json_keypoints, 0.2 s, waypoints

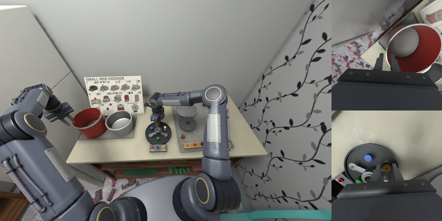R 526 -86 853, 0 0 -100, 78 -63 0, 32. L 578 438 965, -1 0 -100, 55 -83 0, 18. Base. Head -14 47. Camera 51 -19 1504, 66 -17 -74, -25 -97 0
{"right": {"points": [526.1, -85.4, 972.5, 505.7, -69.3, 852.5, 545.9, -102.0, 852.5]}, "left": {"points": [579.0, 438.3, 1085.0, 588.7, 422.2, 964.9, 567.4, 454.1, 965.0]}, "base": [0.0, 0.0, 0.000], "head": [-0.251, 0.825]}

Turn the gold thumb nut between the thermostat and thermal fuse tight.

{"right": {"points": [525.9, -85.2, 972.4, 500.3, -79.9, 852.4, 550.9, -91.2, 852.3]}, "left": {"points": [579.1, 438.4, 1085.3, 588.9, 422.3, 965.2, 567.6, 454.3, 965.3]}, "base": [0.0, 0.1, 0.000]}
